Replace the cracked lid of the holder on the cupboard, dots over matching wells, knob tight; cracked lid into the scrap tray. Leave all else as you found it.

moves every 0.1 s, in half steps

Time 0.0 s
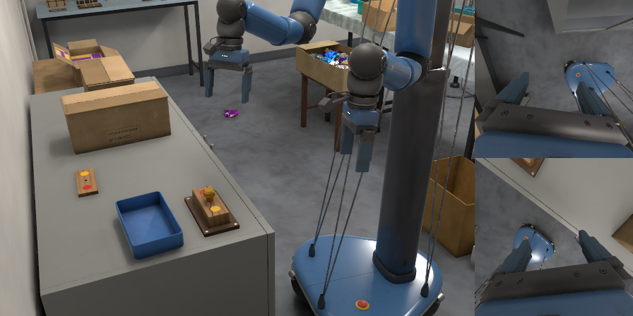C528 R486622559490599488407495537094e540592623 L560641501493599490485508599094e609607568

hold
R494498493497500503500
R485494483492500508500
R474490470485500512500
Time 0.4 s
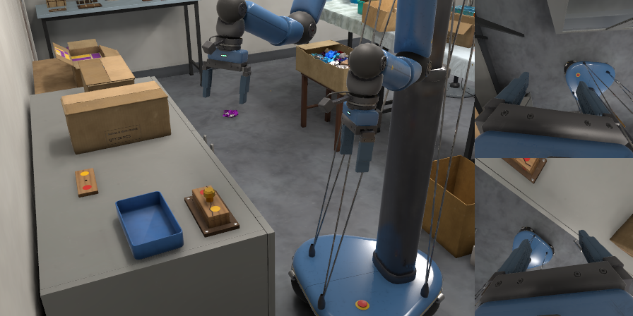C528 R484622558487598486407494537094e540592623 L560641501493599490485508599094e609607568

R464484457478500518500
R456476447471500524500
R449466439468500529500
R447456439466500529500
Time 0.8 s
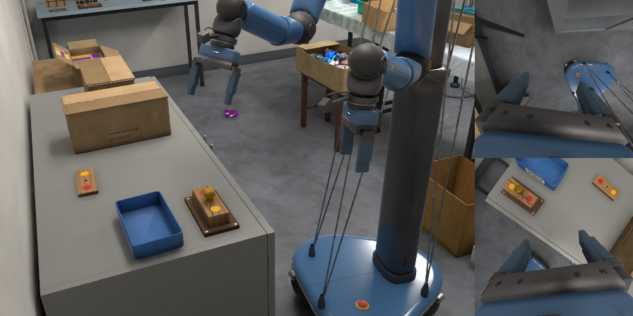C528 R473616545469588464409484539094e540592623 L560641501493599490485508599094e609607568

R450450440464500530500
R456450449468500527500
R467454461473500523500
R476464471480500518500
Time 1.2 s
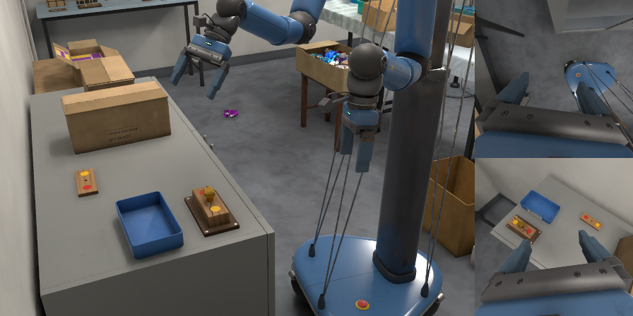C528 R465606535455573448413478543094e540592623 L560641501493599490485508599094e609607568

R485474481485500512500
R491484490
R497494497497500503500
hold
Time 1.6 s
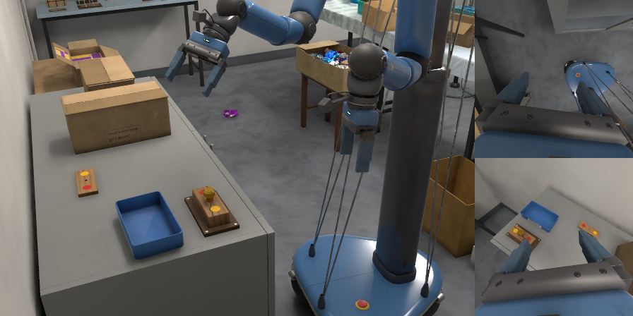C528 R463603532451566443414476545094e540592623 L560641501493599490485508599094e609607568

hold
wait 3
B500500501
B502501506
B504502516
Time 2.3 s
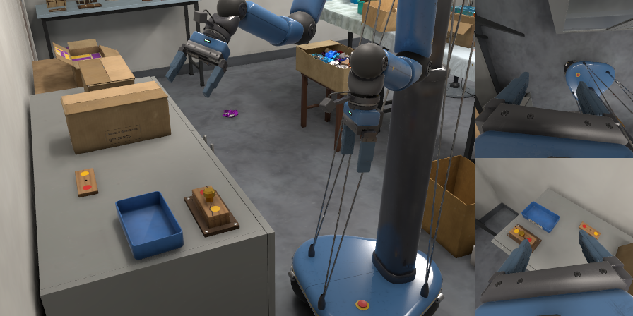C528 R464603531452566442414476544094e540592622 L560641500493599490484508598094e609607568

B507504527
B510505536
B513506545
B515508554
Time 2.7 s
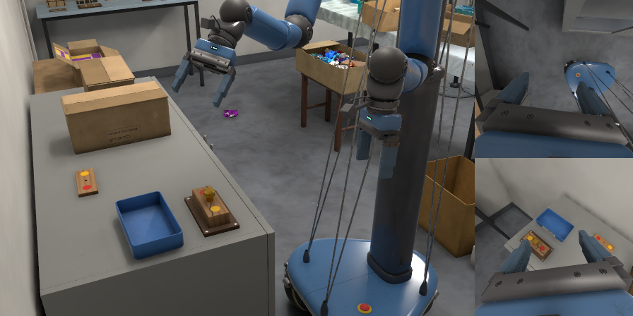C528 R470603514458566437410476535094e536592612 L569641493494599490474508596094e610607565

B516509562
B518510568
B519510572
B520511576
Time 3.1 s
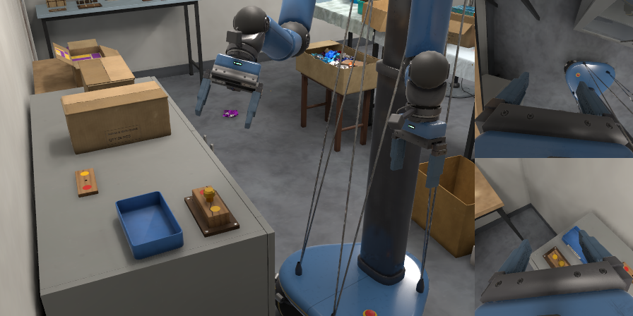C528 R490603477474566429404476513094e532592592 L591641481496599489452508588094e614607561

B520512578
B520512578
B520512578
B520511576
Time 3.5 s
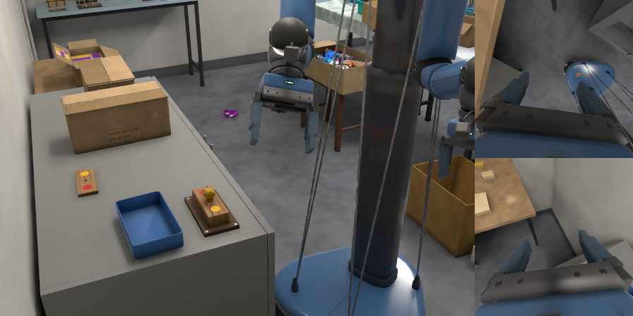C528 R519603446491566425404476490094e532592567 L617641473499599488433508574094e619607557

B519510572
B518509566
B516509560
B514508553
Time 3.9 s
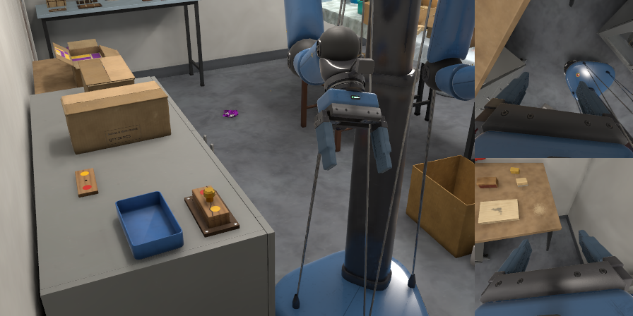C528 R548603426506566425407476471094e537592546 L638641472502599488420508559094e625607554

B512506545
B509504535
B506503525
B504502515
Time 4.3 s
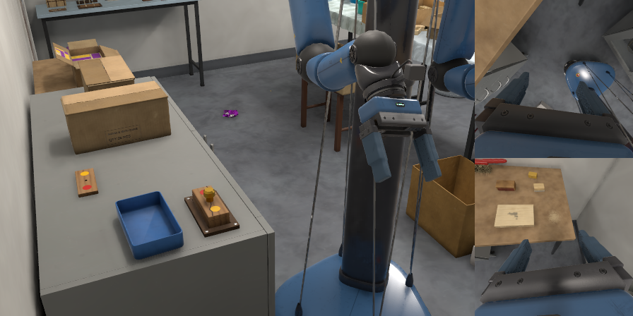C528 R563603418513566426411476463094e542592536 L649641472503599489415508551094e628607553

hold
hold
R480502503502502500481 L494500493500512498500 B500500500
R458506506503504497500 L489502482501526498500
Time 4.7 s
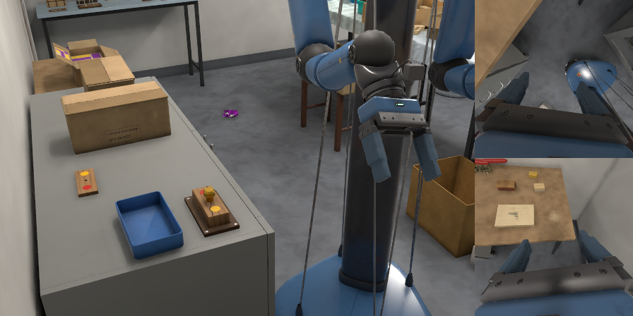C528 R561603418513566427410476462093e542592535 L649641472503599488417509556094e628607553

R433510511505504497500 L484506469501540498500
R413514516507506496500 L478506460501552496500
R398516522507508494500 L467506453502568493500
R390514530507508494500 L455506445502582493500
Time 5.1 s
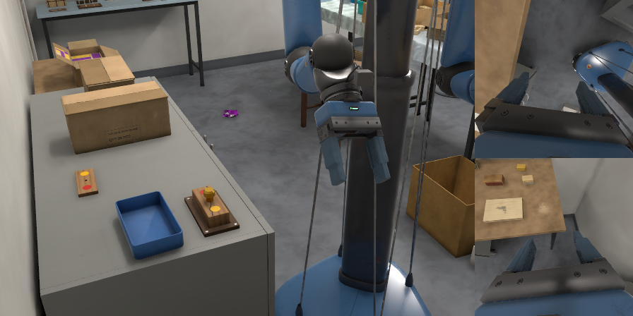C528 R545606421513569429408481465075e535595538 L644642464502599489444510582094e631607546

R388514539509508494500 L445504438502592493500
R391512542508508492500 L438502435502600493500
R394510547506508492500 L430502435502606493500
R396508553504508493500 L425500439500606494500
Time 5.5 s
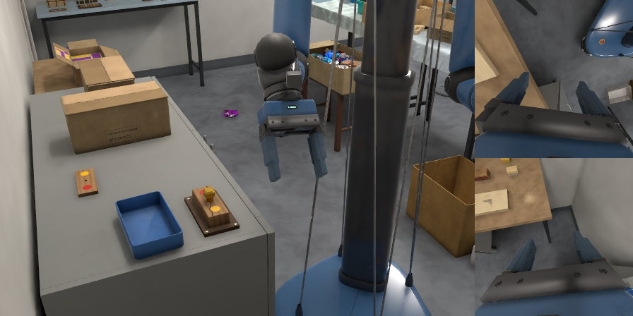C528 R518609432513572432405489470075e526597543 L629643448500600491525509596094e631607532

R399508558504506491500 L419496442500606494500
R403506564504506491500 L413492448500606492500
R407504571502506491500 L408490453500604494500
R412500576500506492500 L403488459500604494500
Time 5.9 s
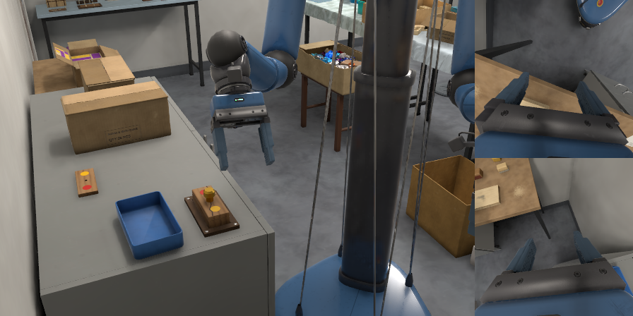C528 R497610447515572433403496475075e519600551 L609642437499600493587505549094e627605518

R417500581500504492500 L398486464499606494500
R422498584500504492500 L396482471499606496500
R427494588499504494500 L393480477499606496500
R433492593497504495500 L388478483499606494500
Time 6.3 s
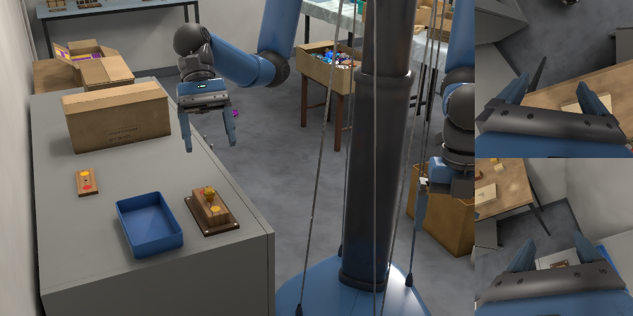C528 R482609464517571432403501477075e515603561 L589639431497600494598501480094e618600507

R440490598494504493500 L386476492499604494500
R447488602494502493500 L386474498499602496500
R455486606493502496500 L388472506499602496500
R463482606491502498500 L387470512499600496500
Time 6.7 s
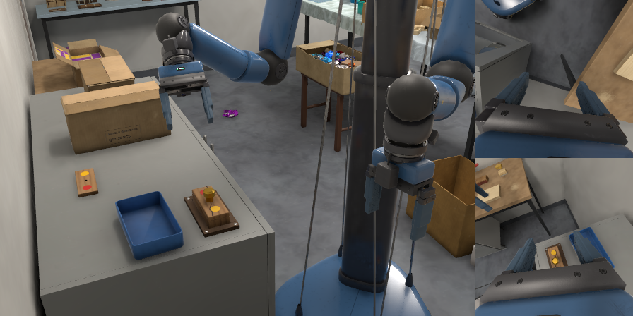C528 R469606489518566427402504479075e516605571 L560633431497600495547497412094e606594499

R472480608489502499500 L388470520499598496500
R480480608490502501500 L391468526499598496500
R490480598490500501500 L395466533500596498500
R498482581490500502500 L396466539500594498500
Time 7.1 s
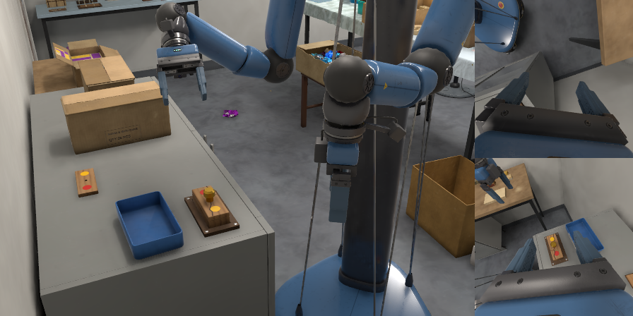C528 R465602511517559421402502480075e520606579 L536626437497600497475496403094e592586496

R500486558492500502500 L398466544500594498500
R501490537496500501500 L399462550500594498500
R500496516 L403462556500592498500
L406462561500590498500
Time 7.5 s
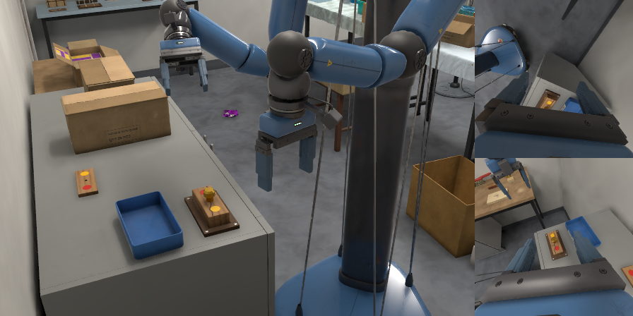C528 R465600518516557420402501480075e523607582 L514618449498600498418498443094e578577497

R500500500 L411462566500590498500
L414460569500588498500
L420458574500588500500
L425458579500586500500
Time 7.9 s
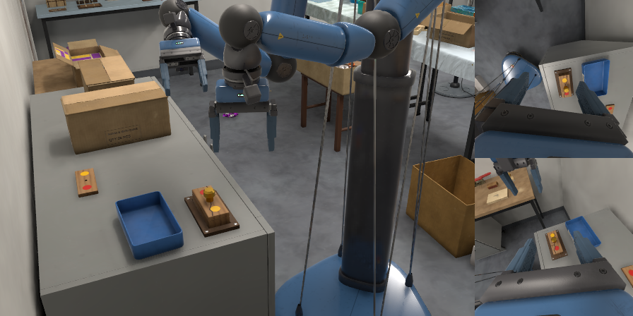C528 R465600518516557420402501480075e522607582 L497610462499600499400499499094e566567502

L430458584500586498500
L435458585500584498500
L442462579502576500500
L450466572502568500500
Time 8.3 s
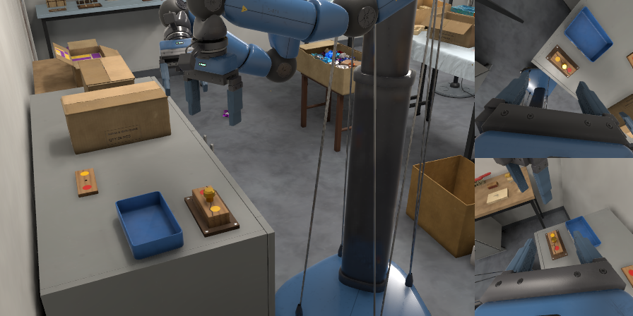C528 R465600519516557420402501480075e522607582 L482600482500600500422500563094e556558510

L464470561500556500500
L473476550500544500500
L482484535500530500500
L489488521500520500500
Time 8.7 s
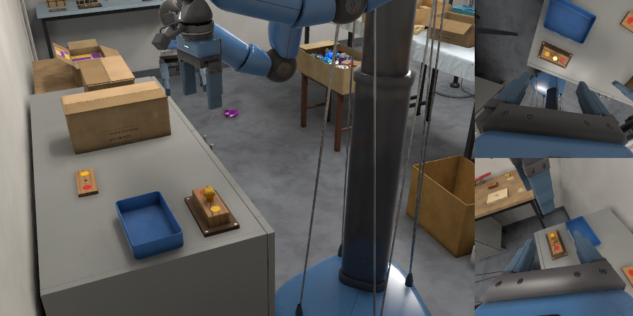C528 R465600519516557420402501480075e522607582 L476596492500600499445501584094e551552515

L497494511502510500500
L499498502
hold
hold
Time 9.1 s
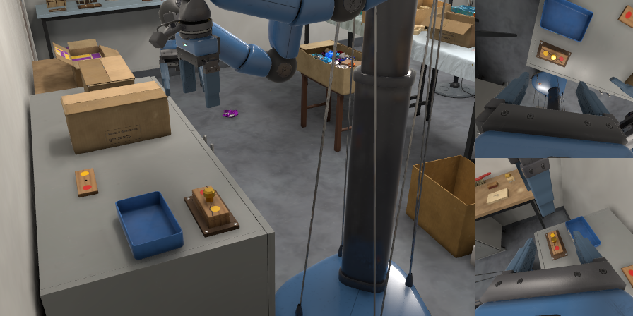C528 R465600518516557420402501480075e522607582 L476595493500600500447500585094e551551516

L502500500
R500504500 L502504500
R500514500e502516500 L500514500e500518500
R502526500e500530500 L500526500e500530500
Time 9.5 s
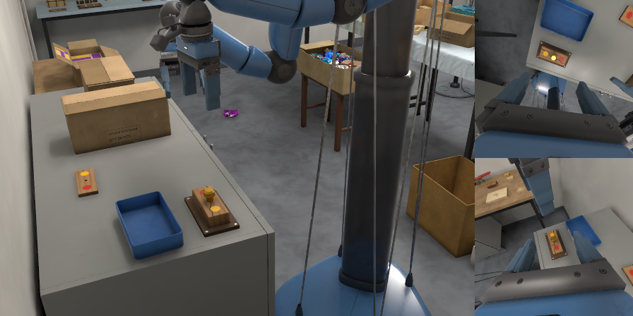C528 R465603518516557420402501480075e523608582 L476598493500600500447500585094e551552516

R500536500e500540500 L500536500e500540502
R500542500e502540500 L500542500e500544502
R500552500e507542502 L500552500e502546501
R500550500e506542500 L500550500e500544502
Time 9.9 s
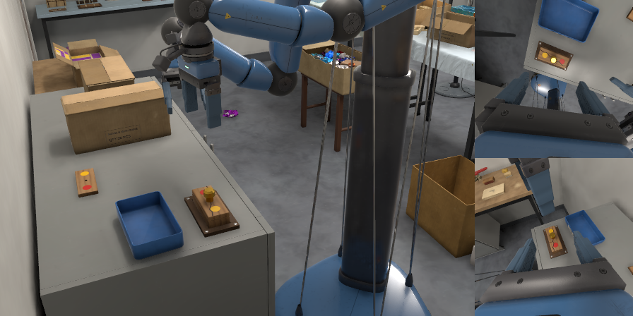C528 R465611518516557420402501480075e523617582 L476607493500600500447500585094e551562516

R500542500e502542500 L500542502e500544500
R500538500e500542500 L500538502e500542500
R500540500e500540500 L500540500e500542500
R500542500e502540500 L500542500e500542500
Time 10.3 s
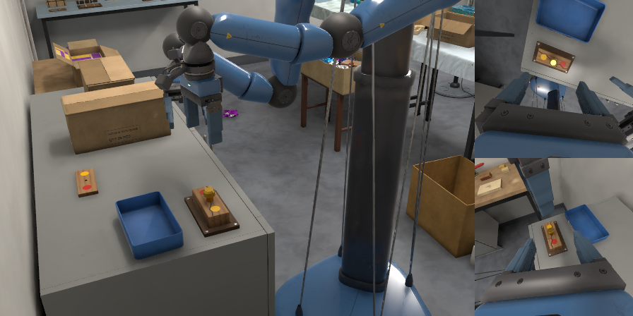C528 R465622518516557420402501480075e523626582 L476617493500600500447500585094e551571516

R500538500e500540500 L500540500e500542500
R502538500e500540500 L500540500e500542500
R502540500e502542500 L500540500e500542500
R500542502e502542500 L502540500e500544500
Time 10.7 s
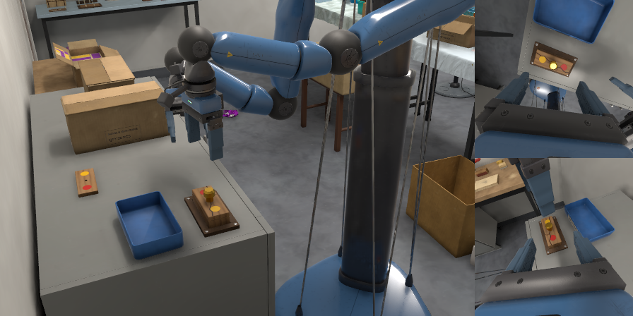C528 R465630518516557420402501480075e523635582 L476626493500600500447500585094e551580516

R500542502e500542500 L502540500e500544500
R500540500e500542500 L500540500e500542500
R500540500e500542500 L500542500e500542500
R500540500e500542500 L500542500e500542500
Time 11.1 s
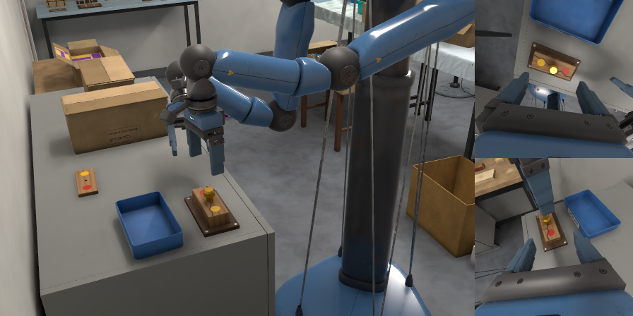C528 R465639518516557420402501480075e523645582 L476635493500600500447500585094e551589516

R500540500e500542500 L500540500e500542500
R500540500e500542500 L500538500e500542500
R500538500e500542500 L500538500e500542500
R500534500e498542499 L500534500e500542500
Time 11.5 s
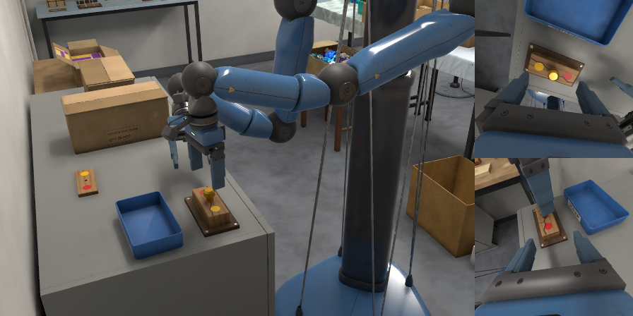C528 R465649518516557420402501480075e523654582 L476645493500600500447500585094e551598516

R500524500e496536499 L500526500e500536500
R500514500e498522499 L500514500e500522500
hold
R502500501
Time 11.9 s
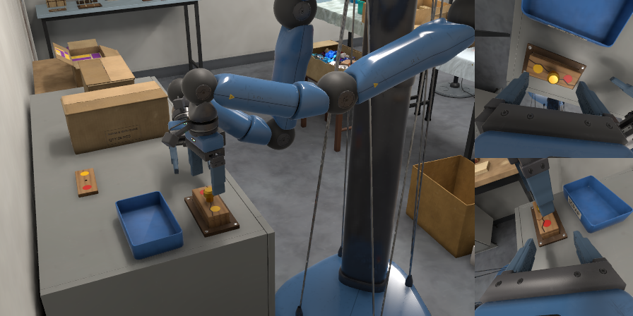C528 R465652518516557420402501480075e522659582 L476647493500600500447500585094e551603516

R502500501
hold
hold
L502514501500500500460
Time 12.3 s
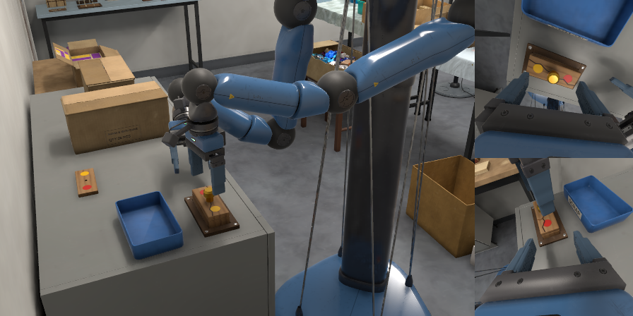C528 R465652518516557420402501480075e522659582 L476647493500600500447500585094e551603516

L502528501500500500460
L502536501498500500460
L502538500
L502534500
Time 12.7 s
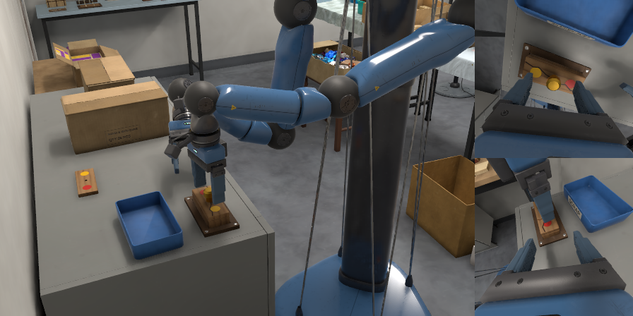C528 R465652518516557420402501480075e522659582 L476655493500600499447501585073e552606516

L502524500500500502462
L502512500
hold
hold
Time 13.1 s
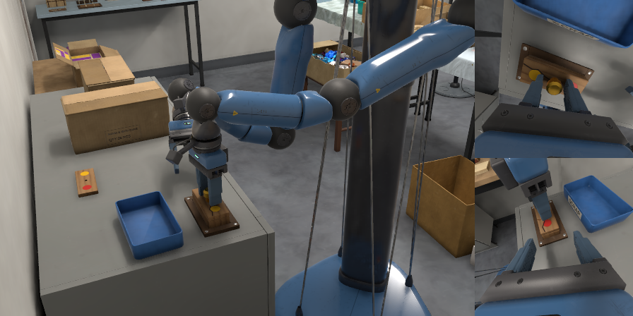C528 R465652518516557420402501480075e522659582 L476658493499600500447500585042e553608516

L500498500500500500473
hold
hold
L500500500
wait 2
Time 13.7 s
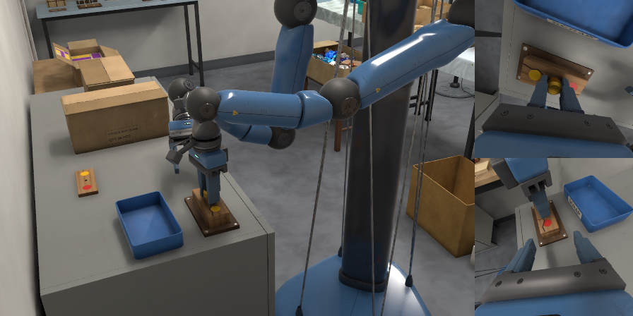C528 R465652518516557420402501480075e522659582 L476658493499600500447500585027e553607516

L500500500500454500500
L500500500500408500500
L500500500500394500500
L500500500500392500500
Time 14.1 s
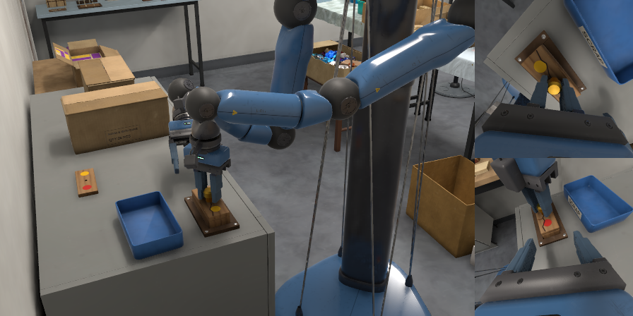C528 R465652518516557420402501480075e522659582 L476658493500600500407500537027e552607516

L500500500500392500500
L500500500500392500500
L502500500500392500500
L502500500500390502500
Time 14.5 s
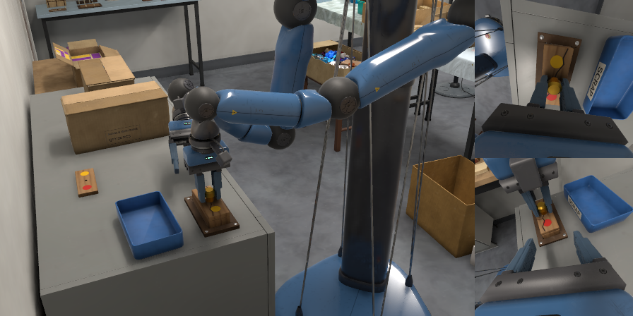C528 R465652518517557420402501480075e522659582 L476658493500600499410500457027e552607516

L502500500500390500500
L502500500502392500500
L502500501502392500500
L502500500500392500500
